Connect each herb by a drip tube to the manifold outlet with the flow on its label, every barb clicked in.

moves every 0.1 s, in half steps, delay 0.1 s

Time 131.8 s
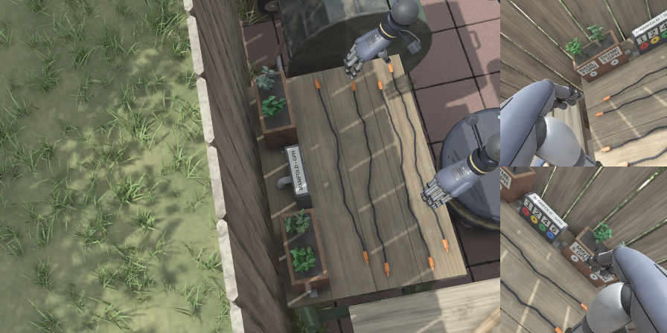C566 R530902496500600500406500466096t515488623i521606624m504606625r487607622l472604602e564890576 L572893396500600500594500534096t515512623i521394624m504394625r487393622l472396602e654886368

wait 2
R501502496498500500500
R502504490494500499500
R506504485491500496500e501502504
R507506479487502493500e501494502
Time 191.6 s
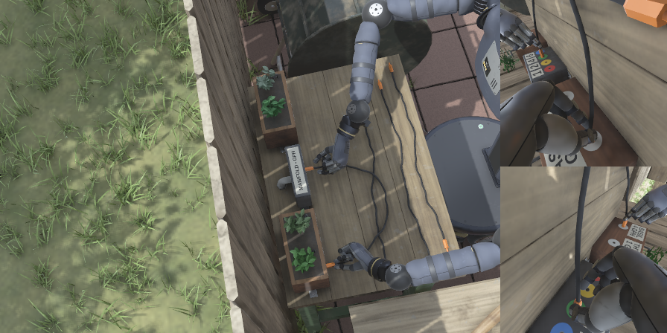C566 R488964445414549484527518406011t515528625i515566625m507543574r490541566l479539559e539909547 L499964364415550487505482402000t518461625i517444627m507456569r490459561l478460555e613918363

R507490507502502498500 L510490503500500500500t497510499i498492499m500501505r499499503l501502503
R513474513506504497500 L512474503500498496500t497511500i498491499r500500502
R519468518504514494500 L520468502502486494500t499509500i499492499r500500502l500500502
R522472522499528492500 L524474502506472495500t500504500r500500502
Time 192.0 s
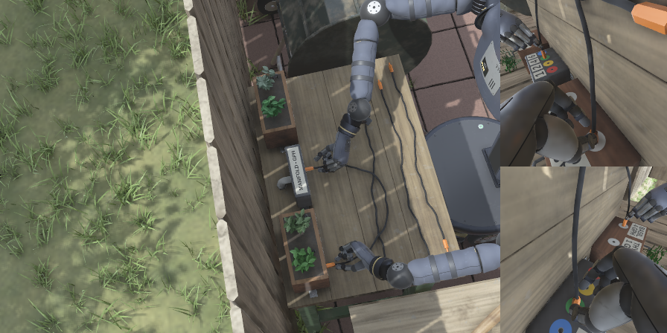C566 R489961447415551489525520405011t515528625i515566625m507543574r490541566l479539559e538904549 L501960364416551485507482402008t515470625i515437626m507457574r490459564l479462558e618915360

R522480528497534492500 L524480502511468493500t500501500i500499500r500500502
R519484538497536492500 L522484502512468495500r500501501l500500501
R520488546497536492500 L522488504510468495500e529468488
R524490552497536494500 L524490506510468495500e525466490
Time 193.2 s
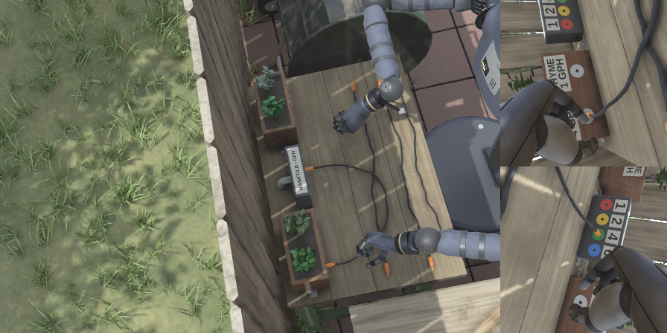C566 R507956484438567542451508413011t515528625i515566625m507543574r490541566l479539559e541911565 L520956364447567448570500429011t515472625i515435625m507457574r490460566l479461560e637903355

R525508566492536497500e508508527 L526506498508466501500
R525508566492536497500 L526508498508468501500
R523508564492536499500 L526508500508468501500
R523510562494536501500 L524510500506468501500
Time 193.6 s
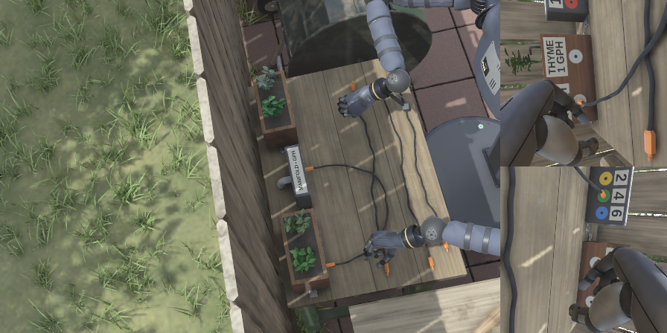C566 R513958499452571552429504430011t515528625i515566625m507543574r490541566l479539559e543913572 L526958363461571441586504448011t515472625i515435625m507457574r490460566l479461560e639904355

R521512558494536501500 L522510500506468501500
R518512554494536501500 L520510500506468501500
R514510547494536501500 L516510501506468501500
R515510541494536501500e505514506 L514512501506468499500
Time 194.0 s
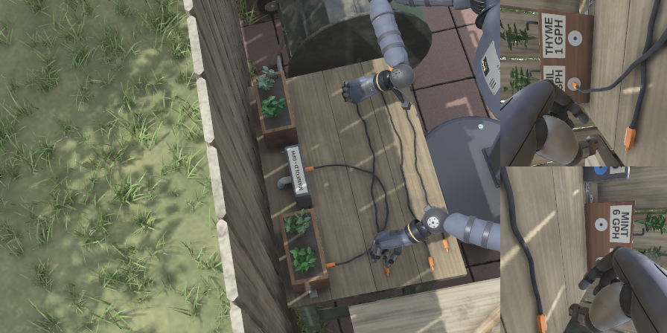C566 R517960511465573558414500449011t515528625i515566625m507543574r490541566l479539559e545917575 L531960363474573437595506468011t515472625i515435625m507457574r490460566l479461560e638905355

R511510537494536503500e500500500 L512512499504466498500
R510510529496536504500e487468491 L510510499504468498500
R506508519496532502500e478440478 L506508501502472498500
R501506512498528502500e478440472 L502506500502476500500
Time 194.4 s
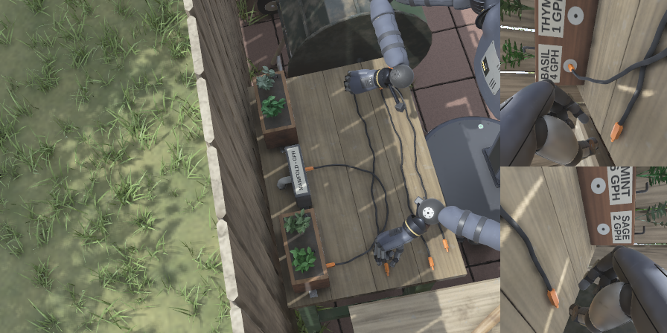C566 R521963520482576562403495477011t515528625i515566625m507543574r490541566l479539559e544912574 L535962363492576435600507495011t515472625i515435625m507457574r490460566l479461560e632909357

R499504506498520502500e484454473 L500504500502480500500
R500502502498514500500e490470481 L500504500502486498500e484502503
R500500502500508500500
R500500502500504500500 L500498500500498500500
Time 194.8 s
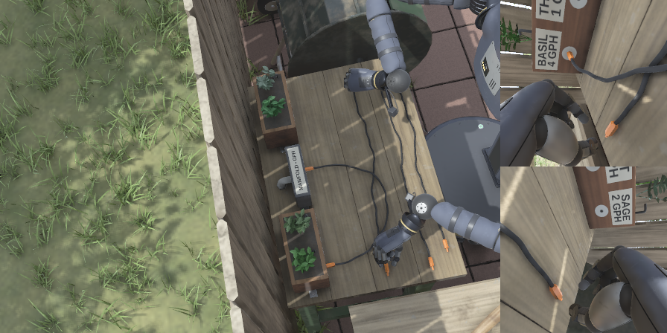C566 R521964521490577563401494491011t515528625i515566625m507543574r490541566l479539559e541905570 L535964363501577436599506509011t515472625i515435625m507457574r490460566l479461560e628910357

R502500500 L502500500
hold
R500500498 L500502500
R498512496500498500500e497492492 L500514498498502500500
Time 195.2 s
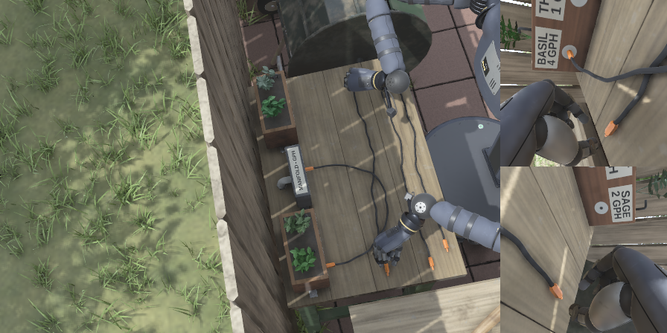C566 R522964521490577563400494492011t515528625i515566625m507543574r490541566l479539559e541905570 L535964363501577436599506509011t515472625i515435625m507457574r490460566l479461560e628910357

R494526496500496500500e495488484 L502528498
R496536496e494486477 L502538498
R498540498e496494480 L500540498500502500500
R498532500e497500486 L500532500
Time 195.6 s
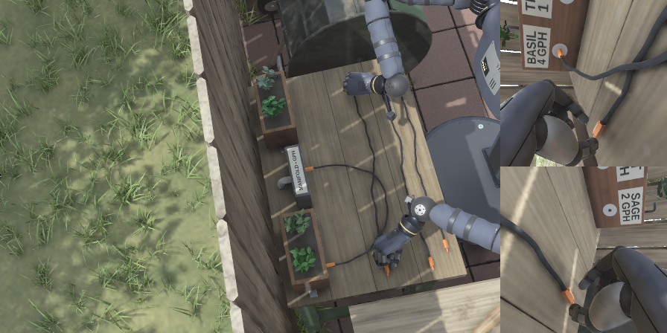C566 R521970520489577563401494490011t515528625i515566625m507543574r490541566l479539559e540903567 L536970362501576435599506508011t515472625i515435625m507457574r490460566l479461560e628912358

R500522502 L502520500
L502510500
R500506500
R500506500t503499500 L500508498500500498500t504501500
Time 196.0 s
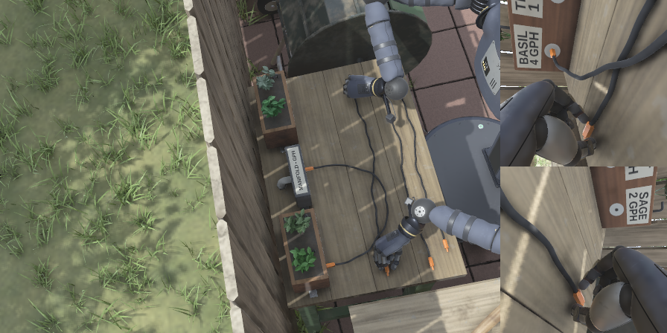C566 R521973520489577563401494490010t513529624i515566625m507543574r490541566l479539559e540903565 L536973363500576435600506507010t512471624i515435625m507457574r490460566l479461560e627913358

Rt504499500
Rt504502500i500498500 L500506498t504497500i500503500
Rt503503501i500496501 Lt503496501i500505500
Ri500496500
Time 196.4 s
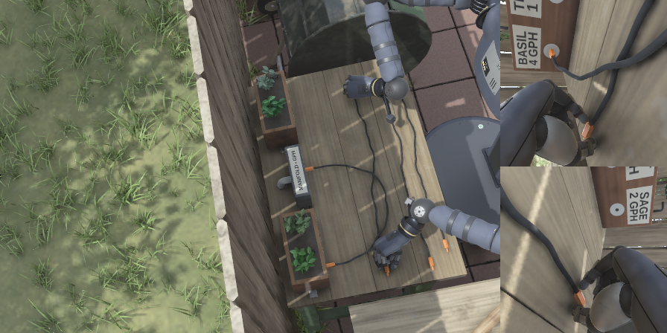C566 R521973520489577563401494490009t512530624i515565625m507543574r490541566l479539559e540904565 L536973363500576435600506507010t512471624i515435626m507457574r490460566l479461560e627913358

Rt503504501i501494500 Lt503495500i501506500
R498506502t503506500i501493500 Lt503493500i501506500
Rt503507500i501494500 Li501507500
Rt503507499i501492499 Lt502494500i501508500
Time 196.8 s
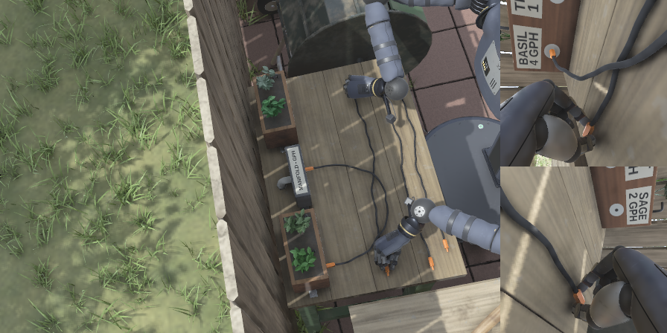C566 R521973520489577563401494490002t513535625i515560627m507543574r490541566l479539559e540903565 L535973363500576435600506507002t513465625i515441627m507457574r490460566l479461560e627913358

Rt502506500i501491499 Lt503497499i501505498
Rt502504499i501493498 Lt503492497i502510496m500500499r500500499l500500499
Rt503509497i502488496m500500498r500500498l500500499 Lt504487495i503515494m500500497r500500497l501500497
Rt504514494i503484493m500500497r500500497l501500497 Lt503485495i503517494
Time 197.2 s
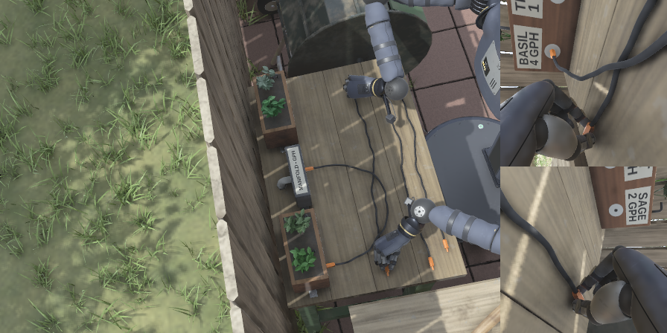C566 R520973520489577563401493490000t513537625i515559627m507543574r490541566l479539559e540903565 L535973363500576435600506507000t513463624i516442626m507457573r490460565l479461559e627913358

Rt503515494i503482493m500500497 Lm500500497r500500497l501499497
Rt503515495i503481493m500500497r500500497l501501497 Lm500500497r500500497l501500497
Rm500500497r500500497 Lm500500497r500500497
Rm500500497l500500498 Lm500500497r500500497l500500498
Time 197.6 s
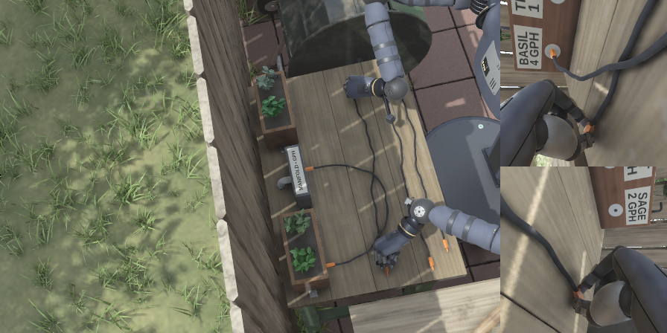C566 R520973520488577563401493490000t513538624i516558626m507544570r490541562l479540555e540903565 L535973363500576435600507507000t513463624i516442626m507457569r491460561l480461555e627913358

Rm500500497r500500497l500500498
Lm500500497r500499497l500499498
Rt503516494i504479492m500500497r500501497l500501498 Lt503484494i504519492m500500497
R502498498500496496500t504525490i506471487m500500497 L502498500498502498500t504476490i505527487m500500497
R502488494499492494500t504527488i506468485m500500497 L502490502496506498500t504474488i505530485m500499498r499499499l500499499
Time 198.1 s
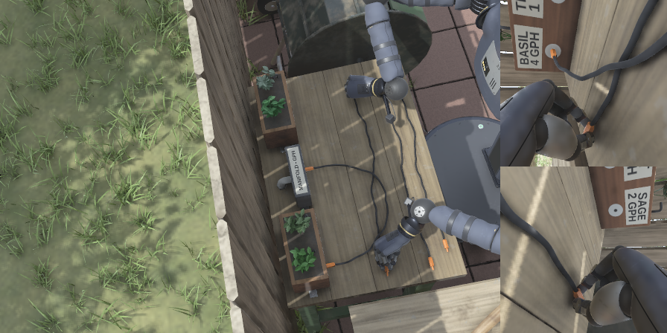C566 R520973520488577563401493490000t513538624i516558626m507544566r490541558l479540553e540903565 L535973362500576435600507507000t513463624i518442626m507457565r491459558l479460552e627913358

R499480486497484494500t504528488m500501498r499501499l500501499 L498484506496514498500t505473488m500499498
R498476478497476494500t504522491i504476489m500501498r499501498 L495476508494522499500t506480492i503522490r499499499
R497474466497470492500t505514496i502485494l500501499 L495476514494526499500t506488497i501514495m500499499r500499499l500499499
R496476451497466492500r500501499 L491478517494530499500
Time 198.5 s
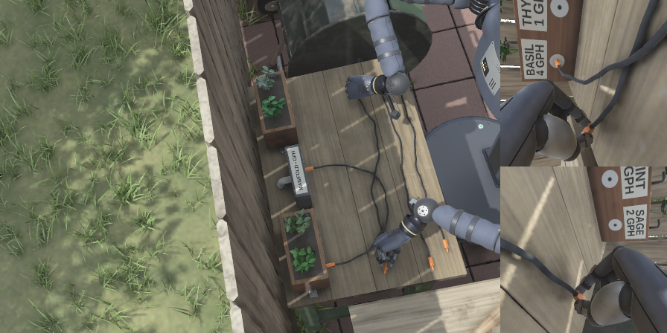C566 R520968515482579559404499472000t511537624i517556626m507545563r490542556l478541551e540899567 L534968364490573432600505492000t512463624i516443626m507455563r490458557l478459551e631911357

R491478439497464492500t507514496e495474486 L486480521494532499500t506487496r500499499
R490480431499464492500t506516495i502486495e496474476 L484480521496532500500t504486495e508486499
R488482423499466494500t506518494i503485495e494482471 L482482525496532500500
R489484417499466494500e493486463 L480484526496532500500
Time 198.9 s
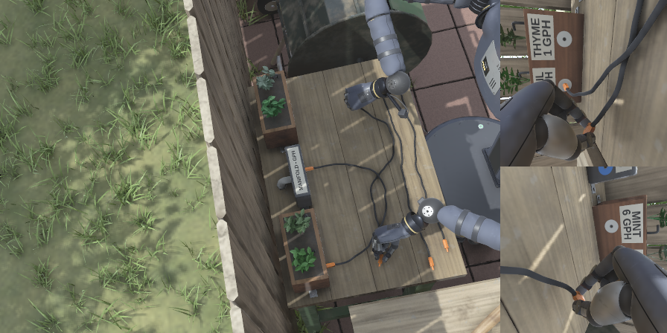C566 R517964499472581552415504448000t512536625i516556626m507545563r490543556l478542551e539894562 L530964369474570434594504468000t514464624i516443626m507455563r490457556l478458551e633908356

R485482410498464496500t505516495i502486495e495486459 L478484528496532500500
R484488406500464496500t505519493i502483493e496492451 L475488532498532500500
R484490404500464496500t505522492i502480492e496496448 L475492532500532500500t503485495i503515494
R482486400500466498500t506524490i504478490e498490448 L471488530500530500500t502486496i502514495
